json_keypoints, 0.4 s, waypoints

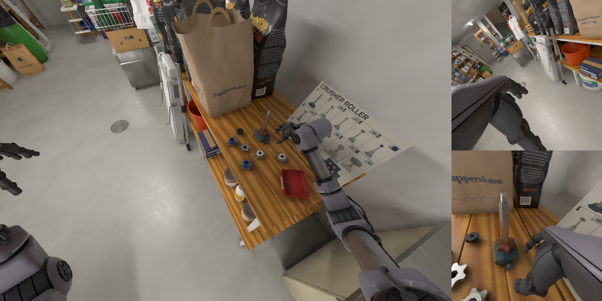R 581 -448 84, 18 38 -91, 82 -57 -8, 35, tips 15 12 124, 24 80 126, 5 44 74, -11 40 66, -27 38 59. L 592 425 310, 0 0 -100, -100 0 0, 96, tips 15 12 123, 26 -105 124, 5 -106 125, -16 -106 122, -40 -102 103. Base. Camera 226 -25 682, 52 -20 -83, -36 -93 0
{"right": {"points": [559.6, -493.9, 192.8, 558.3, -432.7, 86.0, 603.1, -463.7, 81.7], "thumb": [14.8, 12.3, 124.3], "index": [23.5, 80.3, 125.7], "middle": [5.0, 43.6, 73.7], "ring": [-11.3, 40.4, 66.1], "little": [-27.1, 37.7, 59.2]}, "left": {"points": [592.2, 424.4, 430.3, 534.3, 424.5, 310.3, 650.3, 424.6, 310.4], "thumb": [15.0, 12.0, 123.1], "index": [25.9, -105.4, 124.4], "middle": [5.0, -106.2, 125.3], "ring": [-16.1, -106.3, 121.7], "little": [-39.7, -102.0, 103.2]}, "base": [0.0, 0.0, 0.000]}

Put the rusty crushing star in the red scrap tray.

{"right": {"points": [630.5, -478.5, 177.0, 632.9, -413.2, 72.8, 676.9, -443.5, 68.7], "thumb": [14.9, 14.2, 124.3], "index": [23.4, 78.9, 125.7], "middle": [5.0, 43.3, 73.7], "ring": [-11.4, 40.5, 66.2], "little": [-26.6, 37.4, 58.4]}, "left": {"points": [592.3, 424.6, 430.2, 534.3, 424.6, 310.2, 650.3, 424.6, 310.2]}, "base": [0.1, 0.1, 0.000]}
